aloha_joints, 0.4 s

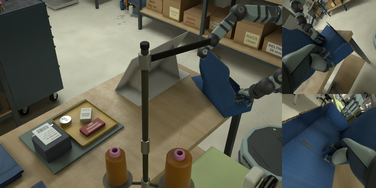R joints 100 22 46 64 16 -45 -101, 568 -101 833, -7 2 -100, 12 99 1, 0, tips 12 33 103, 17 42 103, 3 44 103, -11 46 101. L joints 113 36 50 86 27 -37 -104, 528 137 900, -2 0 -100, -14 99 0, 16, tips 13 -29 104, 17 -58 104, 3 -57 105, -10 -62 102. Torso joints 693. Base. Camera 1305 1029 1808, -23 -76 -61, -96 30 -1
[1.973, 0.620, 0.867, 1.508, 0.463, -0.637, -1.813, 0.20, 0.013, -0.029, 0.104, 0.017, -0.058, 0.104, 0.003, -0.057, 0.105, -0.010, -0.062, 0.102, 1.746, 0.376, 0.802, 1.125, 0.281, -0.778, -1.769, 0.00, 0.012, 0.033, 0.103, 0.017, 0.042, 0.103, 0.003, 0.044, 0.103, -0.011, 0.046, 0.101, 0.693, 0.000, 0.000, 0.000]

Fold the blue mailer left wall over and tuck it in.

[1.941, 0.609, 0.879, 1.481, 0.474, -0.635, -1.828, 0.30, 0.013, -0.023, 0.105, 0.018, -0.060, 0.105, 0.004, -0.058, 0.106, -0.010, -0.059, 0.102, 1.701, 0.359, 0.792, 1.083, 0.275, -0.789, -1.776, 0.00, 0.017, 0.063, 0.086, 0.016, 0.027, 0.095, 0.004, 0.038, 0.100, -0.010, 0.043, 0.100, 0.692, 0.000, 0.000, 0.000]
